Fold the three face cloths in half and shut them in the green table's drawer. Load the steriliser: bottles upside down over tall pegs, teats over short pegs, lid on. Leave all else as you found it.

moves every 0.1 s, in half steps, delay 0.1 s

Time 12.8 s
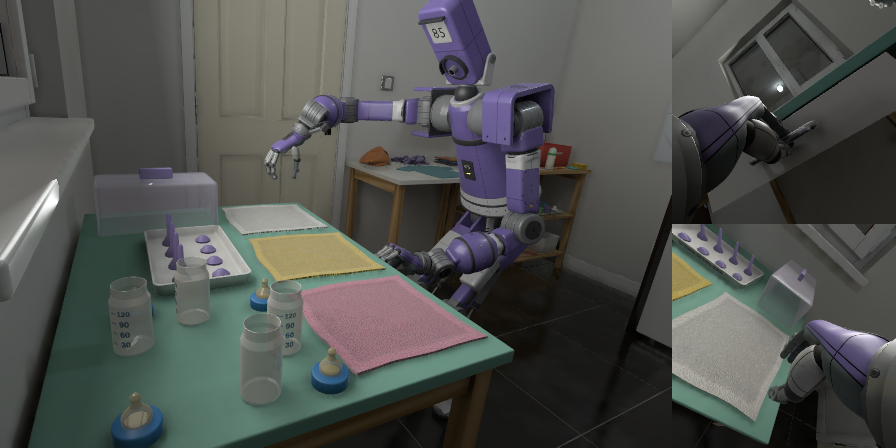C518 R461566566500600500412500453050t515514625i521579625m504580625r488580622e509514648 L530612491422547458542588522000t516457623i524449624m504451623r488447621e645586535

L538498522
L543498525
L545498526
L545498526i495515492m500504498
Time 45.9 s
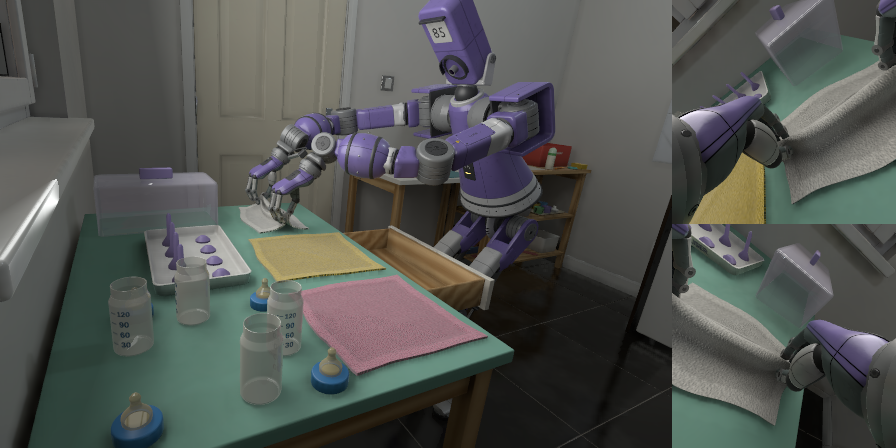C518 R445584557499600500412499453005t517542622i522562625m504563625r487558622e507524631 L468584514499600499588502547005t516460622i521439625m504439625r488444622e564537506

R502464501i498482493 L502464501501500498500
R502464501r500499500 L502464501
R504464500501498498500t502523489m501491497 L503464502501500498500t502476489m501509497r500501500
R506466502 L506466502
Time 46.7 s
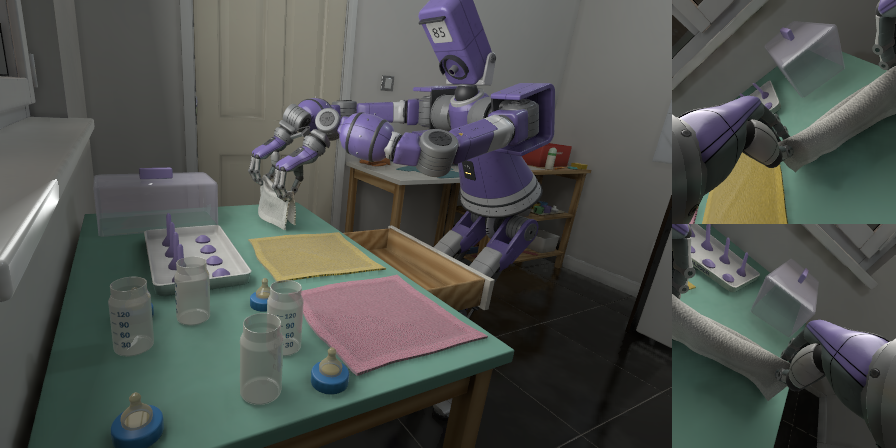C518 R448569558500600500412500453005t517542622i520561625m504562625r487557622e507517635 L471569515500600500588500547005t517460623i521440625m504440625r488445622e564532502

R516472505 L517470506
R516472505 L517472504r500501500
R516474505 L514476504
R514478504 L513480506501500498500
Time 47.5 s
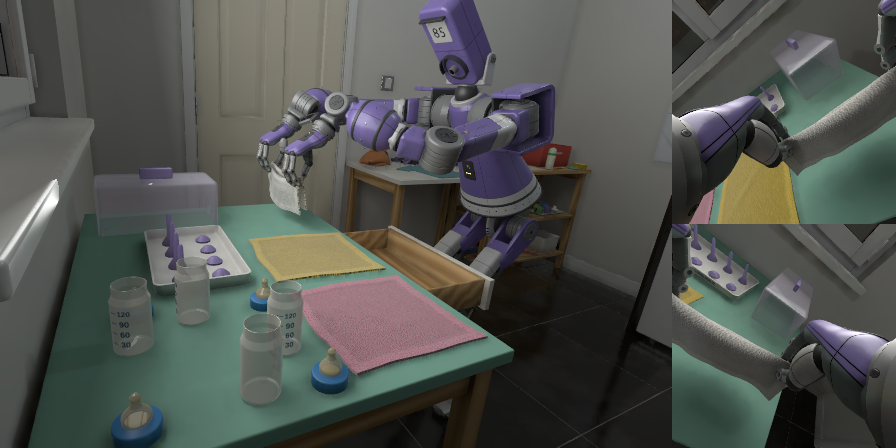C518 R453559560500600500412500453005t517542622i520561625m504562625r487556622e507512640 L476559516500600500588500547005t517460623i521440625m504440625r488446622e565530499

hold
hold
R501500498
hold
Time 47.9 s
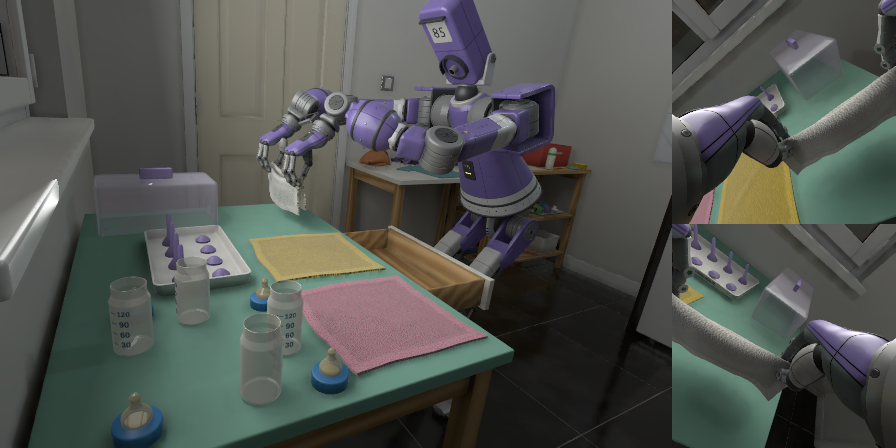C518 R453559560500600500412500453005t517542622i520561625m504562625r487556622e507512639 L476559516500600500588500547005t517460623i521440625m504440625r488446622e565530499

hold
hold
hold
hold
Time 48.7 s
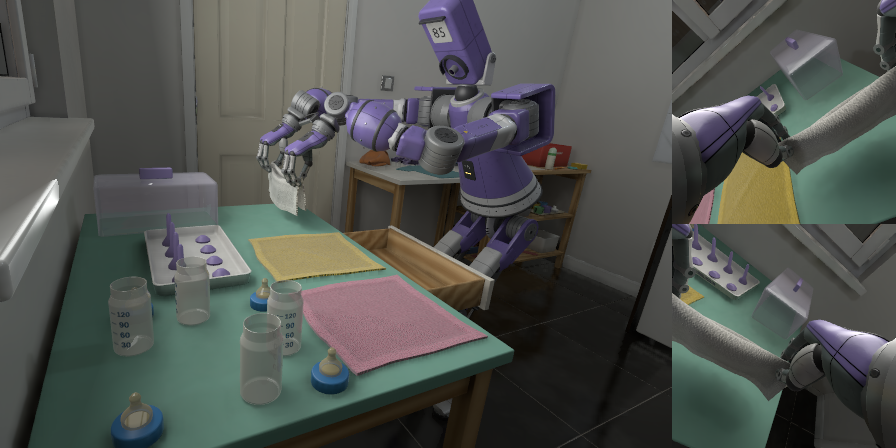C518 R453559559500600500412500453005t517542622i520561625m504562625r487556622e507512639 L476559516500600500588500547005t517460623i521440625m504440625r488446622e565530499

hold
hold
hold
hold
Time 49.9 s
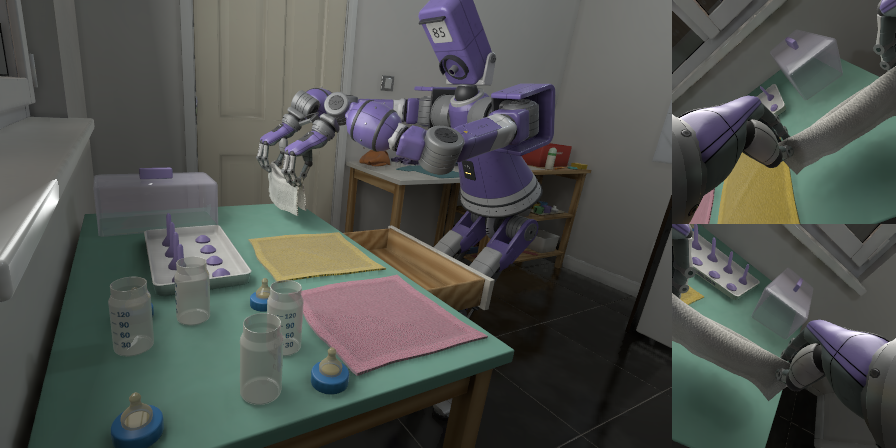C518 R453559559500600500412500453005t517542622i520561625m504562625r487556622e507512639 L476559516500600500588500547005t517460623i521440625m504440625r488446622e565530499

R524502496499500502500 L524502496499500502500
R543504492 L543502492
R557504489499500502500 L559506490499500502500
R564506489498500503500 L564506489499500502500
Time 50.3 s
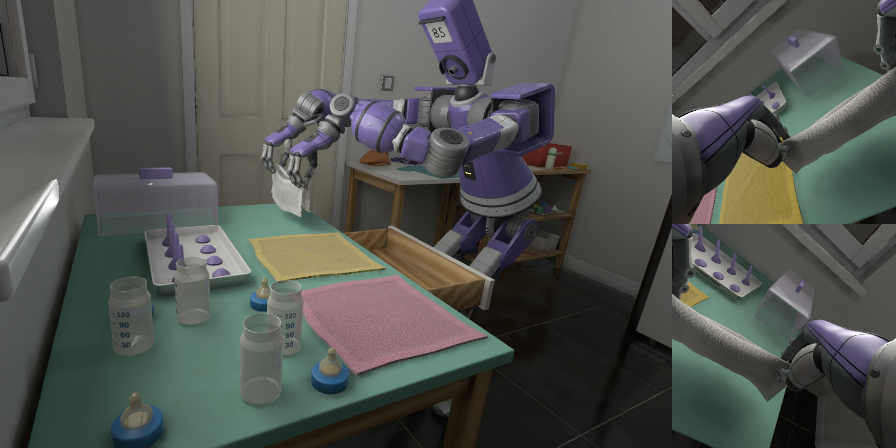C518 R458560559499600500412499453005t517542622i520562625m504562625r487556622e507513641 L481560515499600499588501547005t517460623i521440625m504440625r488446622e569531494

R566508490 L565506487499500502500
R567508488499500502500 L567506488499500502500
R569506485499500502500 L569508485499500502500
R567506481498500503500 L567506481499500502500e554508461
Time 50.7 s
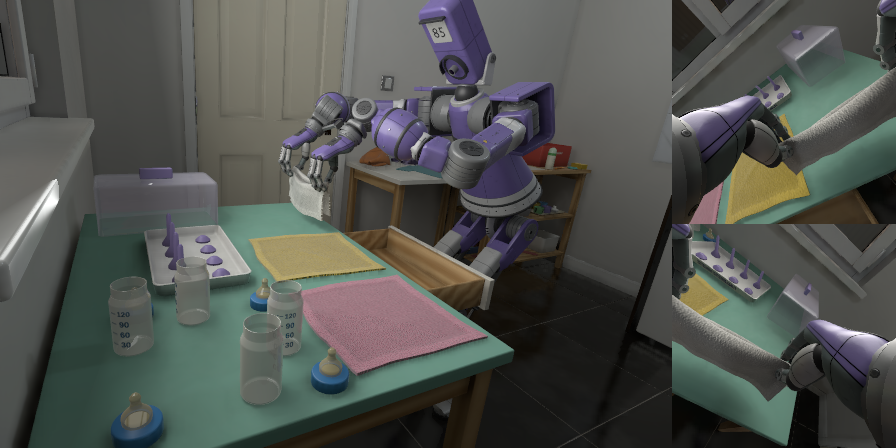C518 R472561556497600498412496453005t517542622i520562625m504562625r487556622e508514643 L495561513497600498588504547005t517460623i521440625m504440625r488446622e579536485

R563506476498500503500e496500483 L563506476498500503500
R562506470498500503500e495500475 L562508470498500503500
R559506464497500505500 L559508464498500503500
R559508459 L559508459498500503500
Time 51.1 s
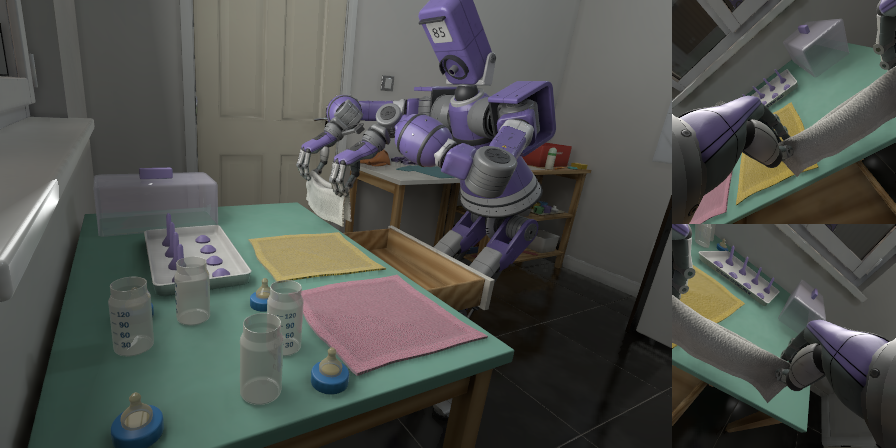C518 R486562551494600497412493453005t517542622i520562625m504562625r487556622e507515640 L509562508493600496588508547005t517460623i521440625m504440625r488446622e592538477

R557506458498498503500i500481493 L556506460497500505500
R557506458497498505500 L556506460497500505500
R556508460497500505500 L556506460498500503500
R559508459497500505500 L557508458498500503500
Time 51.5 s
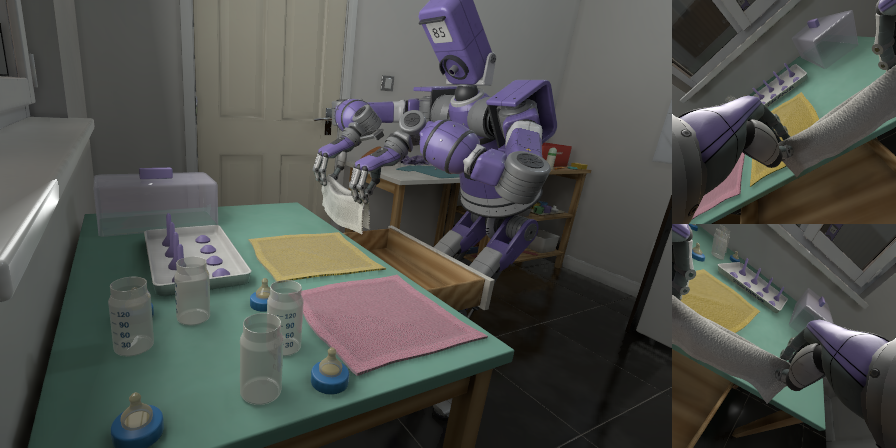C518 R499564542490599494413489453005t517542622i522561626m504562625r487556622e506517630 L521564499489599494587512547005t517460622i521440625m504440626r488446622e608538470

R554510461498500506500t501523489m500490496 L554510461497500505500e579478480
R549516465498500506500 L549516465497500505500
R543528470495500508500 L544528469497500508500
R539540473494500510500r500499500 L539538473495500511500
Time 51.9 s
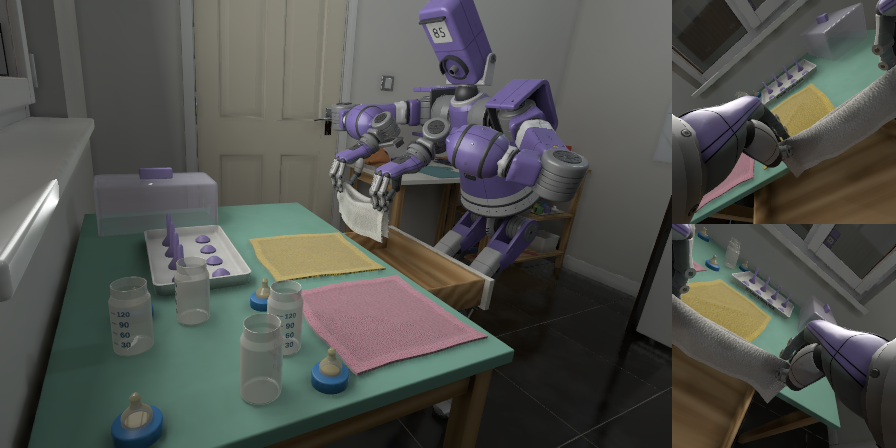C518 R510566533486599493413484453004t517542622i522562626m504562626r487556622e507520618 L533566490486599492587516547005t517459622i521440625m504440626r488446622e625534466

R530548479492500512500t501523489e512524463 L529548481491500513500
R523558486493500515500e509510463 L521558485493500515500
R515564488493500515500e508500462 L515566488494500513500
R508568491494500510500e508498465 L509570489495500508500
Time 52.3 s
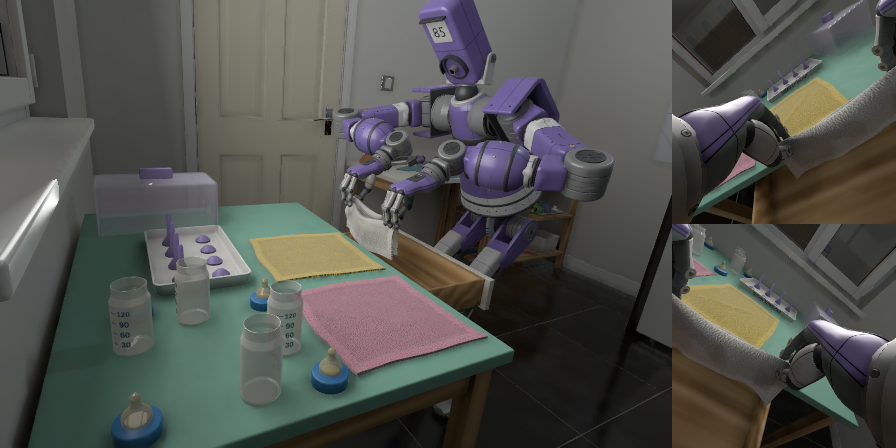C518 R517576528477596488415474455004t517543622i523562626m503562626r487555622e509525609 L540576485476596487585527545004t517459622i521439626m504440626r488446622e639534466

R502564494496500507500i497480492e509496468 L502564494496500507500
R499562497e510492466 L499562497498500506500
R497552498498500503500i498480492e509484463 L499554497
R497544498e510486466 L498546499499500502500
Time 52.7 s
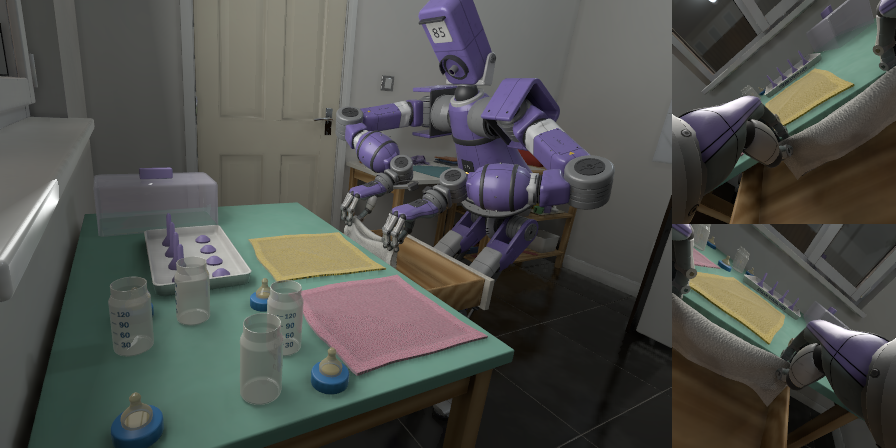C518 R518591527471594485417467456004t516543622i520562626m503562626r487555622e511524601 L540591484471594485583533544004t517459622i521439626m504440626r488446622e642539469

R498526499e507492478 L498526499
Re502498494 L498508499
hold
hold
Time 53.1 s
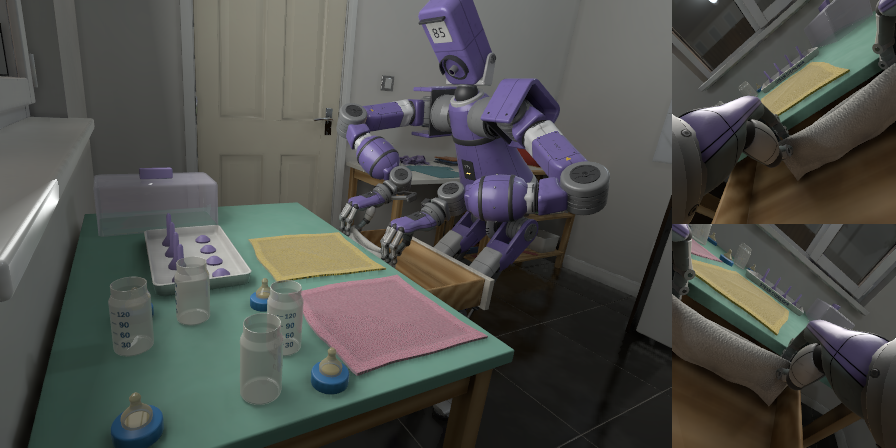C518 R517597526470594484417466456004t516543622i520562626m503562626r487555622e512522596 L540597483470594484583534544004t517459622i521439626m504440626r488446622e642542470

hold
hold
hold
L501498498499500502500
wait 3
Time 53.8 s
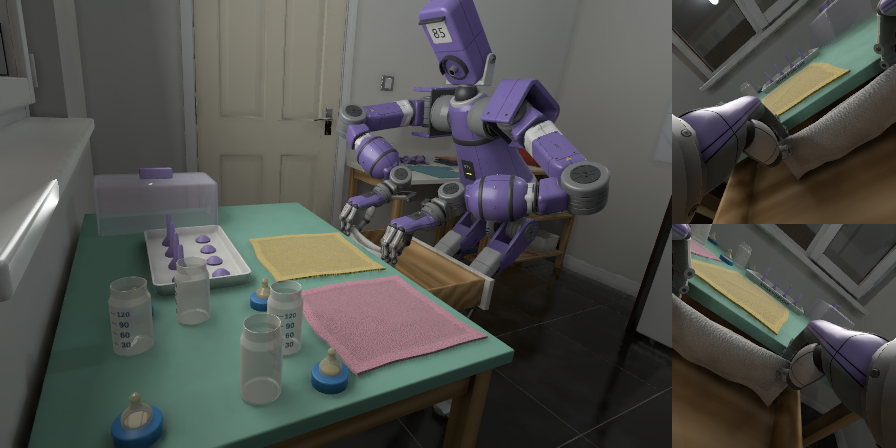C518 R517597526470594484417466456004t516543622i520562626m503562626r487555622e512522596 L540597483470594484583534544004t517459622i521439626m504440626r488446622e642542470

R508504505 L507502504501498498500
R515506510501500498500 L516504508
R521506511502500497500 L521506511502500497500
R525506513502500497500 L525508513
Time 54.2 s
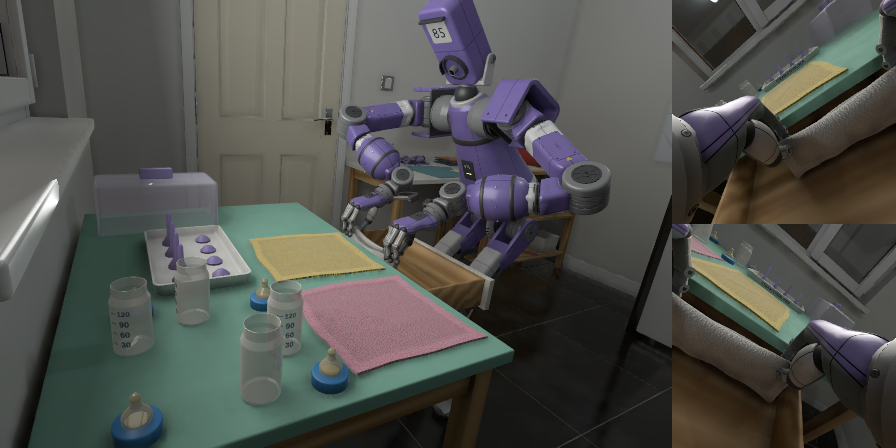C518 R519598528471594484417467456004t516543622i520562626m503562626r487555622e513523596 L542597484471594484583533545004t517459622i521439626m504440626r488446622e643542470

R525508513502500497500 L525510513503500495500
R525512513503500495500 L525512513503500492500
R523514512504500493500 L525514513503500492500
R523516512504500493500 L523516512504500493500
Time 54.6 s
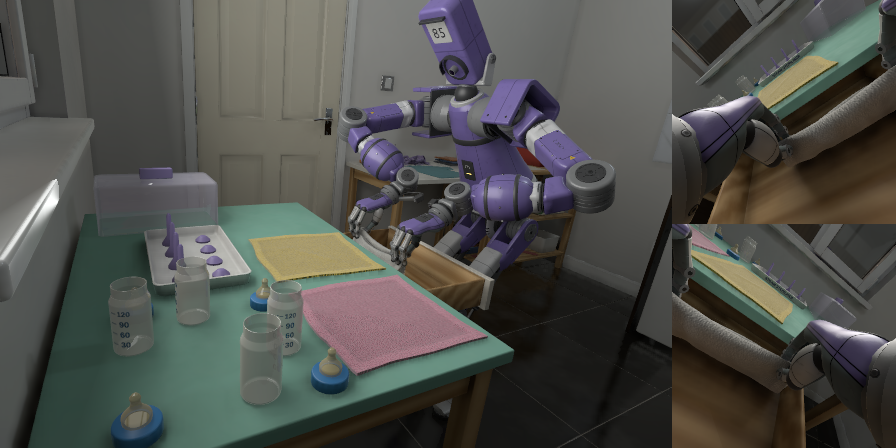C518 R525600531474596486416471455004t516543622i520562626m503562626r487555622e513524596 L548600487475596486584529545004t517459622i521439626m504440626r488446622e645541470

R524516511504500493500 L521516511504500493500
R523516512505500492500 L523516512504500493500
R521516511505500489500 L521518511505500492500
R520518510505500489500 L520520510505500489500
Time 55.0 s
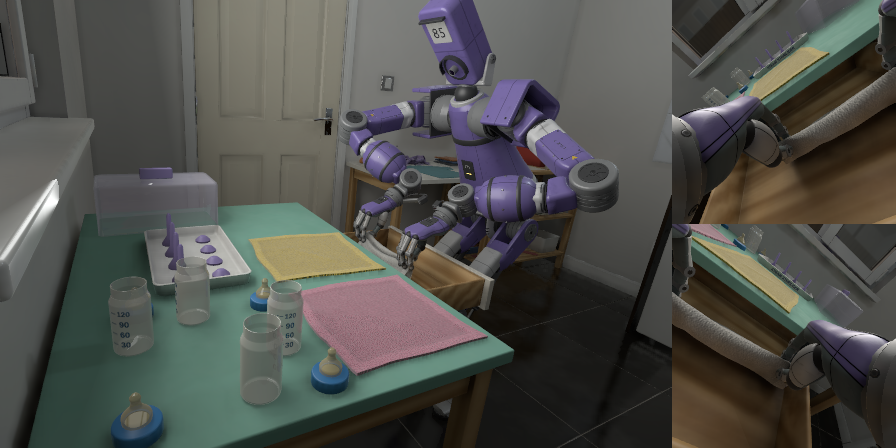C518 R530603533480597490414478454004t516543622i520562626m503562626r487555622e514527596 L553603490480597489586523546004t517459622i521439626m504440626r488446622e647540470

R520520510506500490500 L520520510506500487500
R518520509506500490500 L519520512508500488500
R518522509505500489500t502524488 L518520509506500490500
R517522511505500489500 L516522508505500489500e495496497
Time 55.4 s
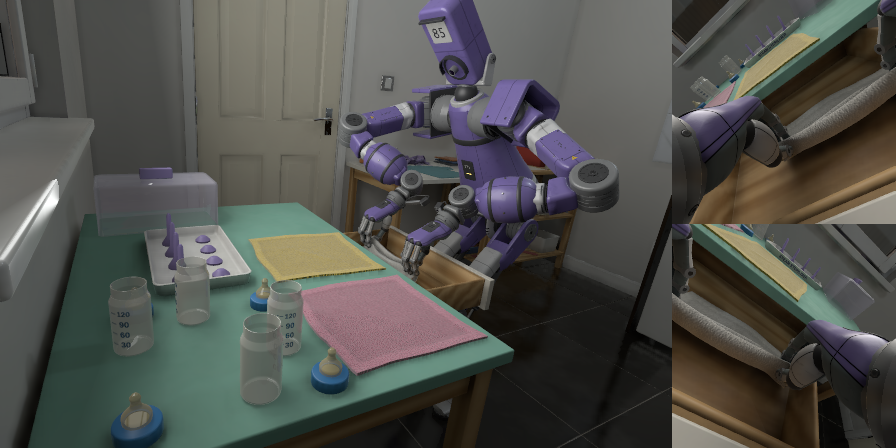C518 R535608536488599494413487453004t516543622i520562626m503561625r487555622e514529597 L558608493488599494587513547004t517459622i521439625m504440626r488446622e647540470

R513518509505500492500 L515518507504500490500t502475488
R508514505503500495500 L510512506503500495500
R506508502 L507508504
R502502501501500498500 L502502501501500498500
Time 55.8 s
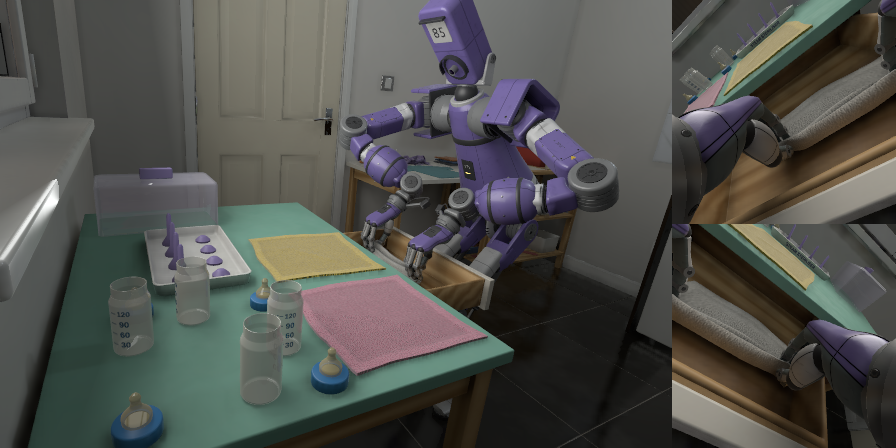C518 R537612537493600497412493453004t516543622i520562626m503561625r487555622e514531597 L561611494494600497588507547005t517460623i521440625m504440626r488446622e647540470

hold
R500500500 Li499519493
hold
Rt502523488 Lt502475488i498518493
R502500501t501516493i500485495m501493497r500502500 Lt500483493i498513495m500507497r500498500
Rt500500499i501495498m501499499r500506500 Lt499498499i498503498m500501499r500493500
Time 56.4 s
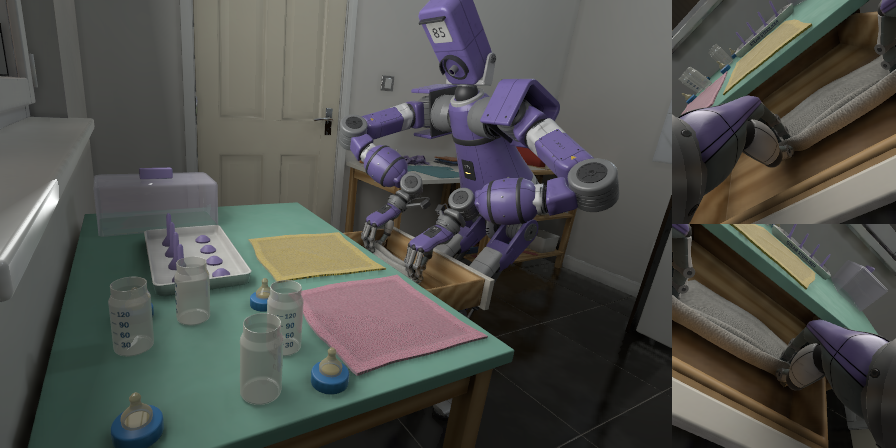C518 R538612537494600497412493453004t516542622i520562626m503561625r487555622e514531597 L561611494494600497588507547005t517460623i521440626m504440626r488446622e647540470

Rt499488502i501502500m501503500r500508499 L502502501t498509502i500496500m500496500r500492500
Rt498487502i500503500r500507500 Lt498511502i500496500m500496500r500491500
Rt498488502i500503500m500503500 L500500500t498511501i500496500m500497499
Rm500501500r500502500 Li500498500
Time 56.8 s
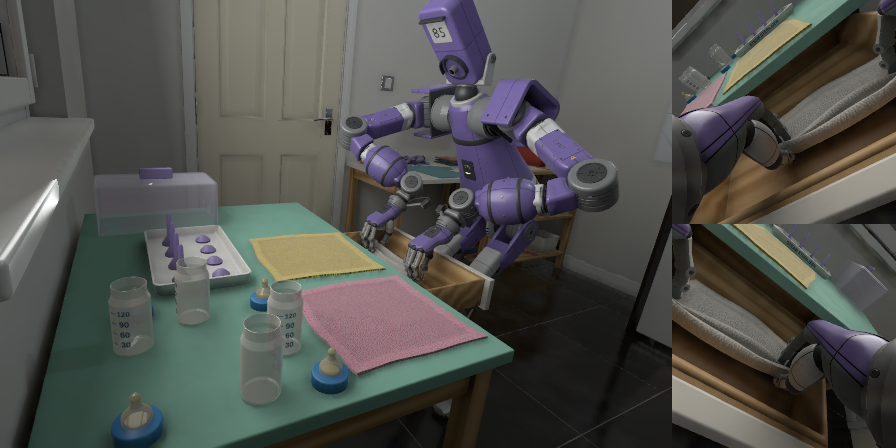C518 R538612538494600497412493453018t515531624i521564626m504564625r487563622e514531597 L561612494494600497588507547018t515469625i521436625m504436626r488437621e647540470

Rt500499500 Lt500501500
Rt501500500i500502500m500502500r500503500 Lt500501500i500498500m500498500r500497500
R502500501501500498500t500497500i500505500m500505500r500505500 L502500501t501503500i500496500m500495501r500495500
R503498502500500496500t500499500i500502500m500502500r500503500 L503498502502500497500t500502500i500498500m500497501r500497500
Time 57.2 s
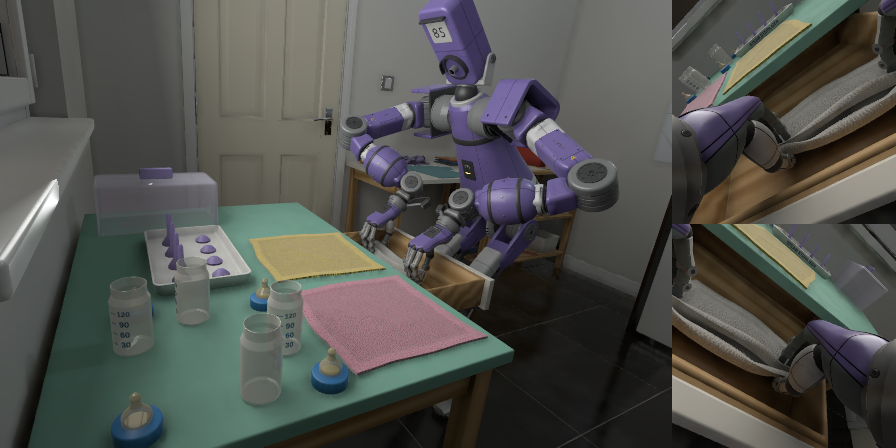C518 R538612538494600497412493453023t515527625i521566626m504566625r487566622e514531597 L561611494494600497588507547023t515473625i521434625m504434625r488434621e647540470

R503496502500500496500t500494500i500506500m500506500r500506500 L503498502t500506500i500494500m500493500r500494500
R503498502502500497500t500498500i500501500m500501500r500502500 L502496501502500497500t500502500i500498500m500498500r500498500
R503498502502500497500t500493500i500506500m500506500r500506500 L504496500503500495500t500507500i500493500m500494500r500494500
R502496501502500497500t500499500i500501500m500501500r500501500 L504496500t500502500i500498500m500499500r500499500
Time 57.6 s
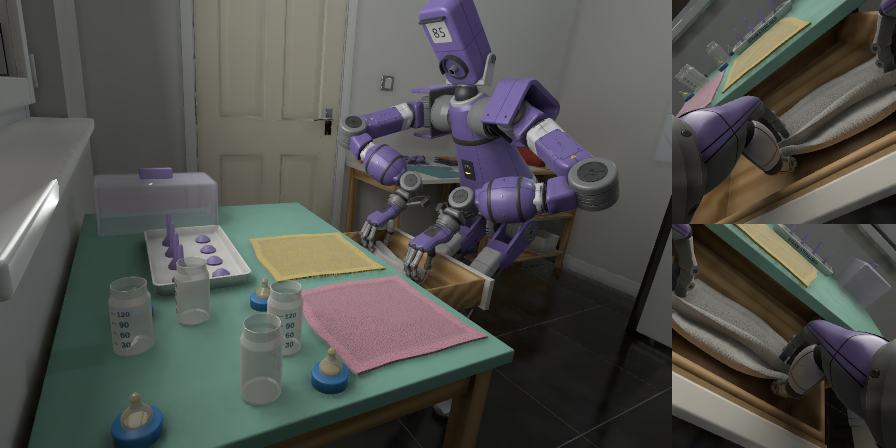C518 R539611538497600498412497453032t515523625i521570626m504570625r487571622e514531598 L562611495497600499588503547033t515477625i521429625m504429625r488428622e647539470

R502494501502500497500t500494500i500506500m500506500r500506500 L503494502500500496500t500506500i500494500m500494500r500494500
R504492500503500495500t500499500i500501500m500501500r500501500 L503492502500500496500t500501500i500499500m500499500r500499500
R506488502t500494500i500506500m500506500r500506500 L505490503502500497500t500505500i500495500m500495500r500494500
R505484503t500499500i500501500m500501500r500501500 L506486502t500502500i500499500m500499500r500499500
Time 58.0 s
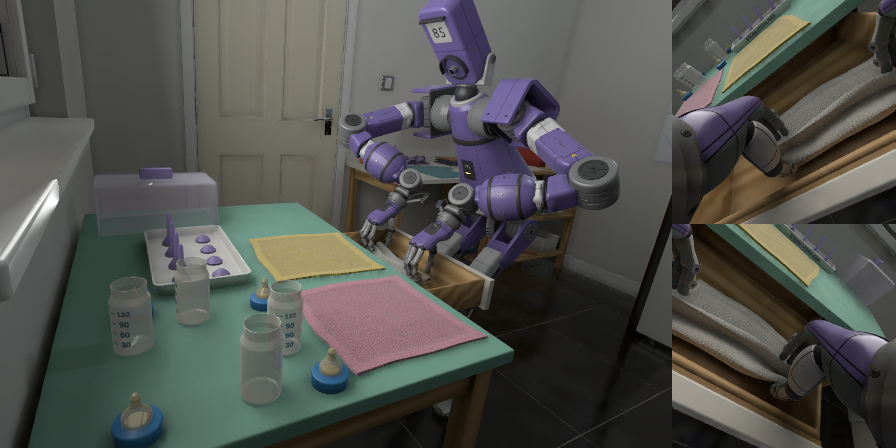C518 R540610538500600500412500453041t515519625i521575626m504575625r487576622e513529598 L563609495500600499588500547042t515482625i521424626m504424625r487424622e646538469

R507480504t500495500i500505500m500505500r500505500 L507480504t500505500i500496500m500496500r500496500
R507476504t500499500i500501500m500501500r500501500 L507474504t500502500i500499500m500499500r500499500
R505466503t500496500i500504500m500504500r500504500 L505466503t500503500i500496500m500496500r500496500
R502456501t500499500i500501500m500501500r500501500 L503456499i500498500m500498500r500498500
